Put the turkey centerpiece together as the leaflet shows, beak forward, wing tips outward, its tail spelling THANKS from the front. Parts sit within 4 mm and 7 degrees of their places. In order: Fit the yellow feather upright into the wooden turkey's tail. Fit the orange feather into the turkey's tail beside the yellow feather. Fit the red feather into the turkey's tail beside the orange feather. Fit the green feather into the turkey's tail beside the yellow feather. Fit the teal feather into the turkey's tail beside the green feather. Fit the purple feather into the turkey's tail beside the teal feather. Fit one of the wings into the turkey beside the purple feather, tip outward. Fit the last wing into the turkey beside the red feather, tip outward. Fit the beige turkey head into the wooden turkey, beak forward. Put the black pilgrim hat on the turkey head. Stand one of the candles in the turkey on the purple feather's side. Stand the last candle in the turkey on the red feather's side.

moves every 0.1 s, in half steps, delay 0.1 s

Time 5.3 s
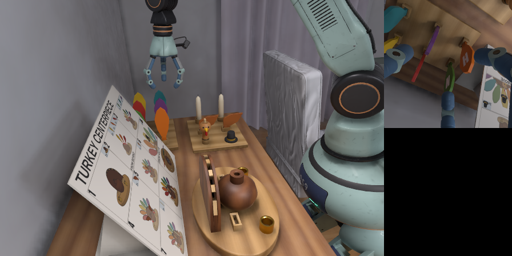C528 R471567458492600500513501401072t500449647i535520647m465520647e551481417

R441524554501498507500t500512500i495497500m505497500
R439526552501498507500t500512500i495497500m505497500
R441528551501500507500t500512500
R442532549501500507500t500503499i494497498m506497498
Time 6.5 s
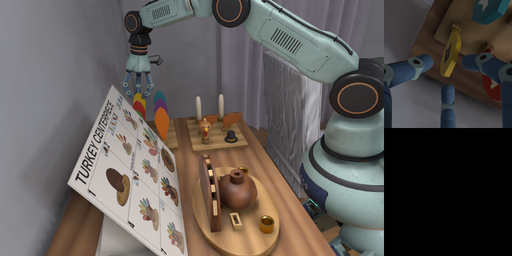C528 R443583481483598500515502401040t500472646i524514646m476514646e528510436

R500522497502502499500t500505500i495497500m505497500
R502544496503504500500t500512500i490494500m511494500
R502548496i489494500m511494500
R500538497t500512500i489494500m511494500
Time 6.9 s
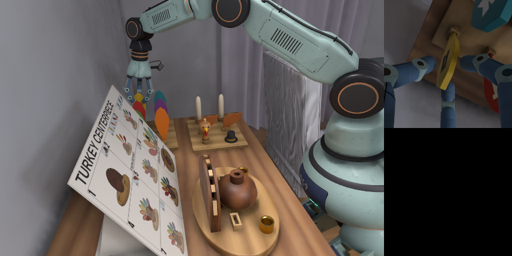C528 R443589480482598501513504401028t500478647i519511647m481511647e528510436

R502528499t500502499i497498498m503498498
R500516500t500506498i492495496m508495496
R500508500t500501500i498499499m502498499
Rt500506498i492496497m507496497
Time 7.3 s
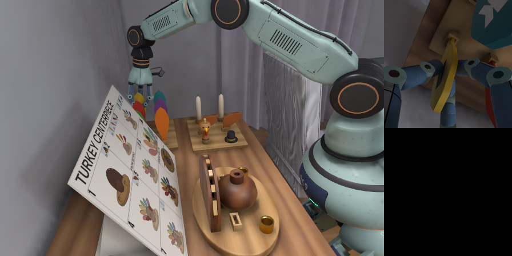C528 R443594480482598501513504401010t500486646i511506645m489506645e527512436

Rt500510495i489493494m511493494
R500498500t500513494i487491492m514491492
R500478500t500512494i491492494m510492493
R502456499i490493493m510493493
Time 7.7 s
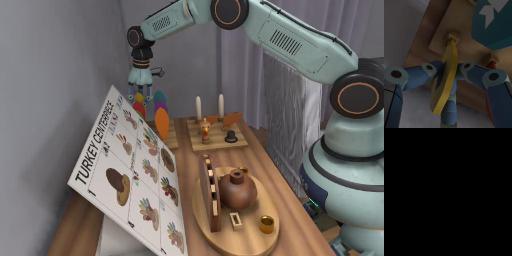C528 R443594480482598501513504401003t500487646i506505644m494505644e527512436

R508434491500508500500
R514418483500518497500
R523412465502526496500
R529416448503532497500
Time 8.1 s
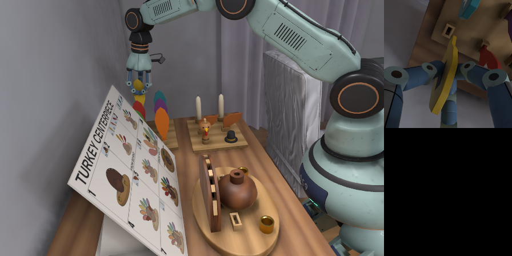C528 R446579477483599503504504400003t500487646i506505644m494505644e530506433

R536424435502534499500
R540434424502532499500
R542444417503532497500
R541454412503534497500
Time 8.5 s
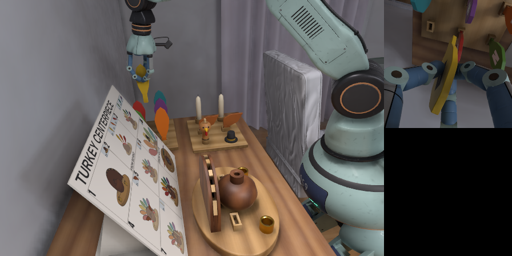C528 R454563462485598510479506402003t500487646i506505644m494505644e540491422

R541462410503534500500
R542470408503532500500
R544474404503532500500
R543478403503534500500
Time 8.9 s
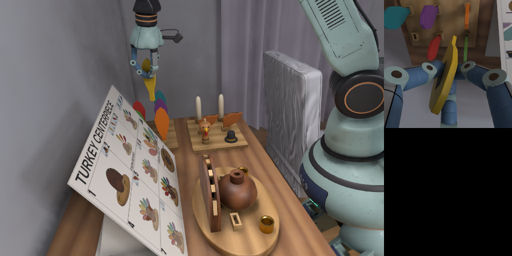C528 R463555443488598516455509411003t500487646i506505644m494505644e552480410

R544484401503534500500
R544488401503534503500
R544490401503534503500
R544494401503534503500
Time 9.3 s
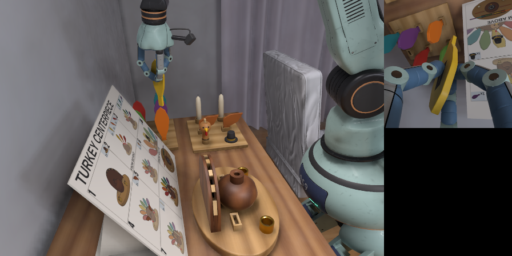C528 R473551421490597522434510426003t500487646i506505644m494505644e563474401

R544498401503534503500
R544500401504532505500
R543504403504532505500
R544506401504534505500
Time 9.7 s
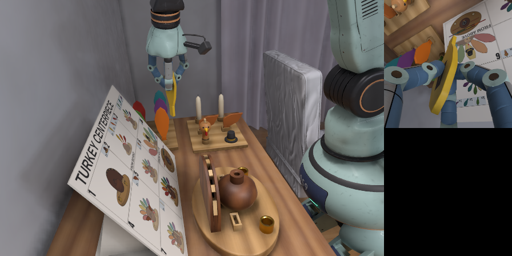C528 R483551400492596528417509445003t500487646i506505644m494505644e571471398

R544510401504534505500
R543512403504532505500
R544514404505532506500
R544518404505534506500
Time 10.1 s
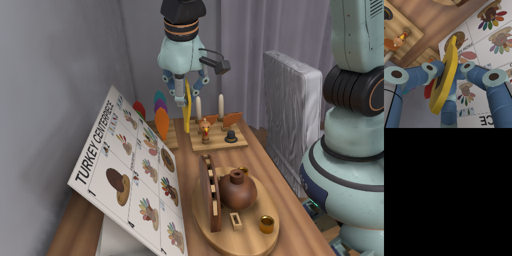C528 R493553379495594533406507467003t500487646i506505644m494505644e572471395

R542520408504530507500
R539520414502524506500
R534518432501516502500
R525516449500508500500
